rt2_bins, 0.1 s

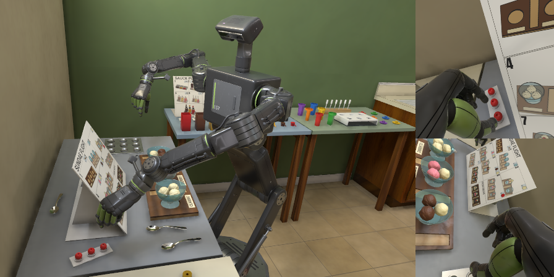R 240 -424 235, 0 0 -100, 81 58 0, 29, tips 15 16 125, 15 77 126, 6 43 74, -10 40 66, -22 39 59. L 667 113 93, 17 -17 -97, -99 -3 -17, 15, tips 15 -25 124, 16 -68 125, 7 -44 74, -10 -40 66, -21 -39 60. Base. Camera 989 891 722, -62 -69 -38, -76 64 8

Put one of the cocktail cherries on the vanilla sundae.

0 128 128 128 128 128 128 179 128 128 128 128 128 128 128 128 128 128 128 128 128 128 128 133 129 120 130 129 132 214 128 128 128 128 128 128 128 128 128 128 128 128 128 128 128 128 128 128
